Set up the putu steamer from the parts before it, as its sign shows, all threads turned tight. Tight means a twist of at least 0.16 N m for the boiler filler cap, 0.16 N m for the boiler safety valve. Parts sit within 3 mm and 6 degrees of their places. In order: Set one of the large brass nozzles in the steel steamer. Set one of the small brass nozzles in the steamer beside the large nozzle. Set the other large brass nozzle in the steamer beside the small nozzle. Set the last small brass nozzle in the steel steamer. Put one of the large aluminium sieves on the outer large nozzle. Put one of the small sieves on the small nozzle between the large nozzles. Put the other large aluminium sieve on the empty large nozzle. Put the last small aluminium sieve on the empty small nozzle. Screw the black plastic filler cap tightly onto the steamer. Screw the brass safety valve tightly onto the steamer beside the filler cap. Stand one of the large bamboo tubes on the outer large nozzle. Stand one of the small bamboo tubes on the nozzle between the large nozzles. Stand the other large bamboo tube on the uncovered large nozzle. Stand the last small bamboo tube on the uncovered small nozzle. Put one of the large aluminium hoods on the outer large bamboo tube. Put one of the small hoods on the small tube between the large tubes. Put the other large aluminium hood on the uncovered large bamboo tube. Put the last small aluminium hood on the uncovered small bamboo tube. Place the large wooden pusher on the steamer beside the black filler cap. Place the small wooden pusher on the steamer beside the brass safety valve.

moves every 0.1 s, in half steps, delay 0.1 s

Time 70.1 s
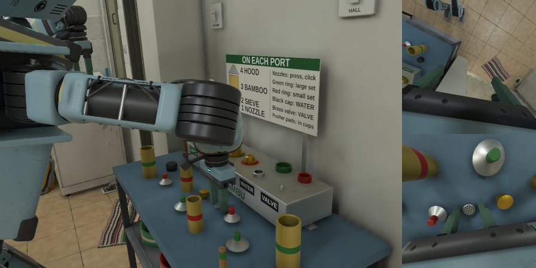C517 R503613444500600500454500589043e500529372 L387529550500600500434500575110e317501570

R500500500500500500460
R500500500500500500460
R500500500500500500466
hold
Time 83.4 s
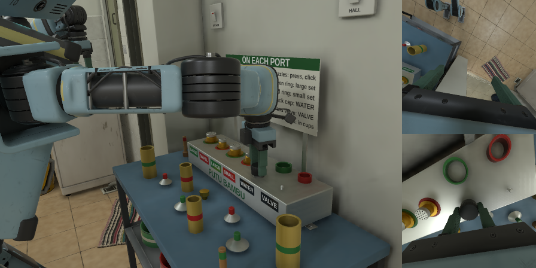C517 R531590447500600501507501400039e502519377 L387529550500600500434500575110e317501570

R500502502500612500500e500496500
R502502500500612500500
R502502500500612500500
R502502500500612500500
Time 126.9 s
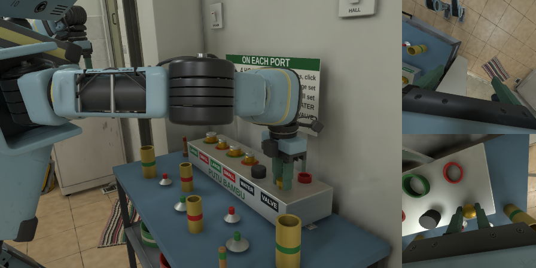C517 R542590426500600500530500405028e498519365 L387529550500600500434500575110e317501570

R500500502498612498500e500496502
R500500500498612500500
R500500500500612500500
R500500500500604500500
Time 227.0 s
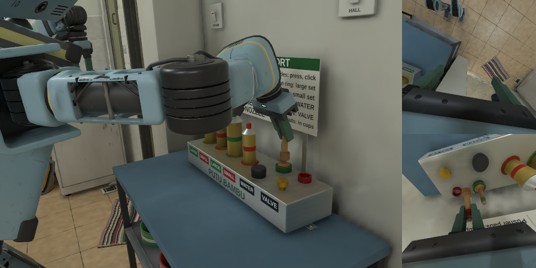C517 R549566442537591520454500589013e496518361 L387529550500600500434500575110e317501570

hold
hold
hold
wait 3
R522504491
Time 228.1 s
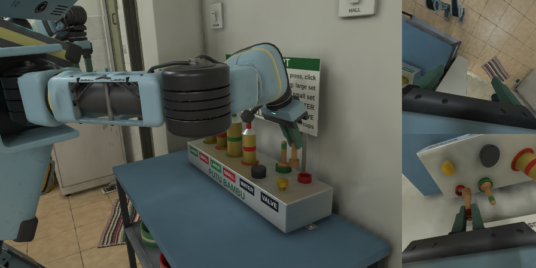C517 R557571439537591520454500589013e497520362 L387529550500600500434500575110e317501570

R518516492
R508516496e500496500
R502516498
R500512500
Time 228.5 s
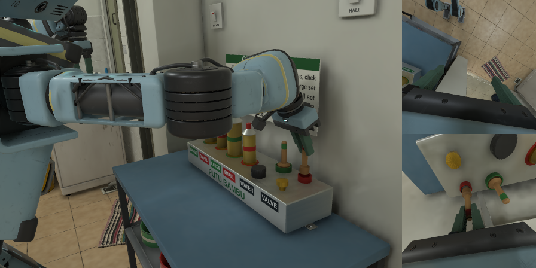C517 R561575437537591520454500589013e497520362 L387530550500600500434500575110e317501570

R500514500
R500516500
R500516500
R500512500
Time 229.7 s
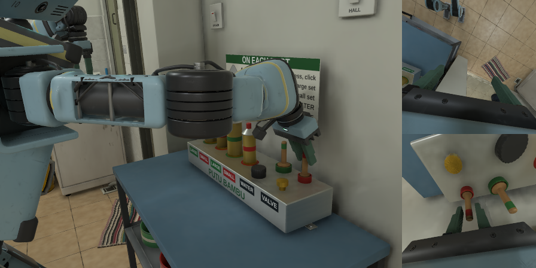C517 R561579437537591519454501589028e497521363 L387529550500600500434500575110e317501570

R500482502
R498464502
R486436500500500502500
R468414497498500508532
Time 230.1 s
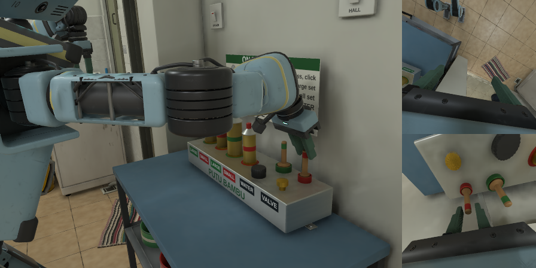C517 R560572437537591519454500589028e497520362 L387529550500600500434500575110e317501570

R434416494492500514500
R400434493489500522500
R380448491487500526500
R372454489487500526500
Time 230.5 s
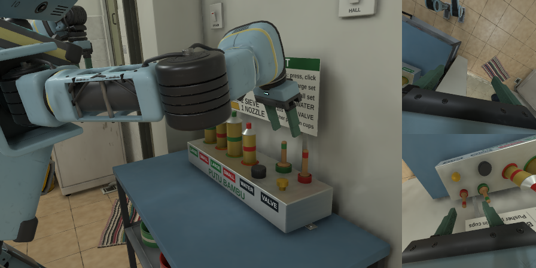C517 R544557436526596514454500589060e496516360 L387529550500600500434500575110e317501570

R370460489485500528500e496482492
R374464489485500528500e500480500
R390476493487500526500e502486502
R412492492491500520500
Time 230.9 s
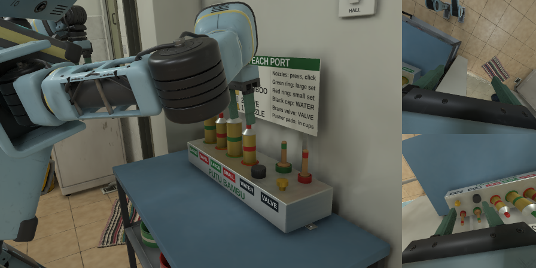C517 R515549433506600503454500589060e495512359 L387530550500600500434500575110e317501570

R446508495494500512500
R478522499
R494520500
R500508500500500502500
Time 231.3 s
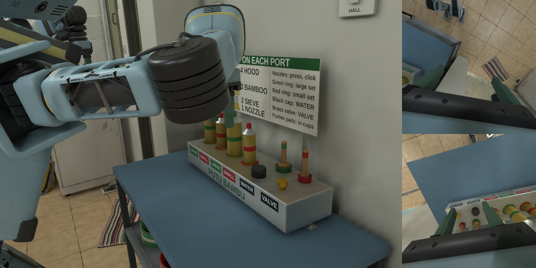C517 R507551433501600500454500589060e494513358 L387529550500600500434500575110e317501570

hold
hold
hold
hold
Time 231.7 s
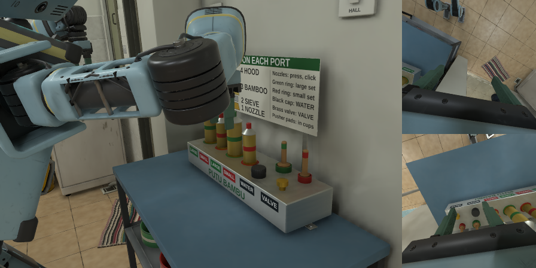C517 R507551433500600500454500589060e494513358 L387529550500600500434500575110e317501570

hold
hold
hold
hold
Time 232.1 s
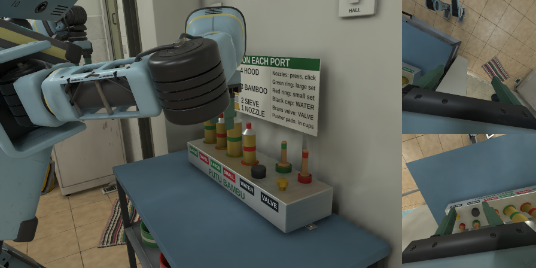C517 R507551433500600500454500589060e494513358 L387529550500600500434500575110e317501570

hold
hold
hold
hold
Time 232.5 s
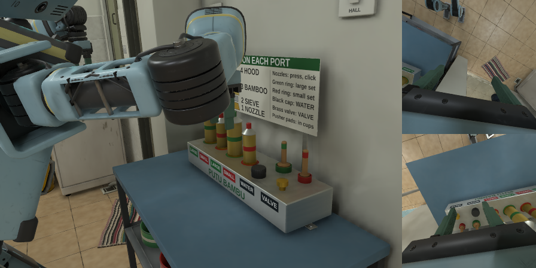C517 R507551433500600500454500589060e494513358 L387529550500600500434500575110e317501570

done
